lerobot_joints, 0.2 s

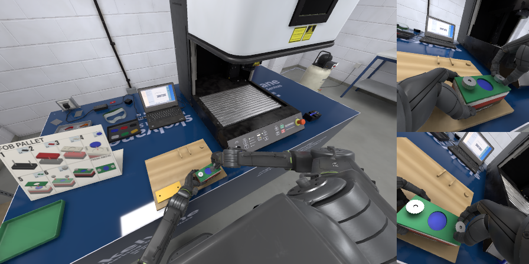R joints 15 64 -54 120 17 -60 72, 398 -273 85, -9 2 -100, 99 -13 -9, 21, tips 13 23 105, 20 56 105, 5 58 105, -8 35 49, -18 34 44. L joints 2 -1 -48 77 0 -16 70, 389 -182 40, 0 -84 -55, -100 0 0, 52, tips 13 -9 105, 20 -73 105, 5 -72 105, -8 -36 48, -18 -35 43. Torso joints 912. Base. Head -26 47. Camera 125 -36 722, 61 -30 -73, -44 -90 0
{"right_j1.pos": 15.0, "right_j2.pos": 64.4, "right_j3.pos": -54.2, "right_j4.pos": 120.0, "right_j5.pos": 17.2, "right_j6.pos": -60.2, "right_j7.pos": 72.0, "right_grip.pos": 26, "right_thumb_x.pos": 13.0, "right_thumb_y.pos": 23.2, "right_thumb_z.pos": 104.5, "right_index_x.pos": 20.2, "right_index_y.pos": 56.5, "right_index_z.pos": 105.3, "right_middle_x.pos": 5.3, "right_middle_y.pos": 57.7, "right_middle_z.pos": 105.3, "right_ring_x.pos": -8.1, "right_ring_y.pos": 35.3, "right_ring_z.pos": 48.8, "right_little_x.pos": -18.2, "right_little_y.pos": 34.2, "right_little_z.pos": 44.3, "left_j1.pos": 2.4, "left_j2.pos": -1.1, "left_j3.pos": -48.4, "left_j4.pos": 77.4, "left_j5.pos": -0.2, "left_j6.pos": -15.7, "left_j7.pos": 70.2, "left_grip.pos": 64, "left_thumb_x.pos": 13.0, "left_thumb_y.pos": -8.6, "left_thumb_z.pos": 104.6, "left_index_x.pos": 19.6, "left_index_y.pos": -73.4, "left_index_z.pos": 105.3, "left_middle_x.pos": 5.1, "left_middle_y.pos": -72.4, "left_middle_z.pos": 105.0, "left_ring_x.pos": -8.2, "left_ring_y.pos": -35.9, "left_ring_z.pos": 47.5, "left_little_x.pos": -17.9, "left_little_y.pos": -34.6, "left_little_z.pos": 43.3, "t1.pos": 912.4, "forward.pos": 0.0, "left.pos": 0.0, "turn_left.pos": 0.0, "pan.pos": -26.0, "tilt.pos": 47.0}

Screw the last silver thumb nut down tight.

{"right_j1.pos": 22.4, "right_j2.pos": 70.1, "right_j3.pos": -60.6, "right_j4.pos": 115.9, "right_j5.pos": 34.6, "right_j6.pos": -40.7, "right_j7.pos": 38.1, "right_grip.pos": 27, "right_thumb_x.pos": 13.0, "right_thumb_y.pos": 22.2, "right_thumb_z.pos": 104.5, "right_index_x.pos": 19.2, "right_index_y.pos": 56.5, "right_index_z.pos": 105.3, "right_middle_x.pos": 5.3, "right_middle_y.pos": 58.5, "right_middle_z.pos": 105.2, "right_ring_x.pos": -8.3, "right_ring_y.pos": 35.1, "right_ring_z.pos": 48.2, "right_little_x.pos": -18.1, "right_little_y.pos": 34.4, "right_little_z.pos": 43.1, "left_j1.pos": 2.6, "left_j2.pos": -0.8, "left_j3.pos": -48.8, "left_j4.pos": 77.6, "left_j5.pos": 0.1, "left_j6.pos": -15.7, "left_j7.pos": 70.1, "left_grip.pos": 46, "left_thumb_x.pos": 12.0, "left_thumb_y.pos": -30.6, "left_thumb_z.pos": 100.6, "left_index_x.pos": 18.6, "left_index_y.pos": -60.4, "left_index_z.pos": 104.3, "left_middle_x.pos": 5.1, "left_middle_y.pos": -59.4, "left_middle_z.pos": 102.0, "left_ring_x.pos": -8.2, "left_ring_y.pos": -36.7, "left_ring_z.pos": 46.7, "left_little_x.pos": -17.8, "left_little_y.pos": -35.4, "left_little_z.pos": 42.5, "t1.pos": 912.4, "forward.pos": 0.0, "left.pos": -0.1, "turn_left.pos": 0.0, "pan.pos": -26.0, "tilt.pos": 47.0}
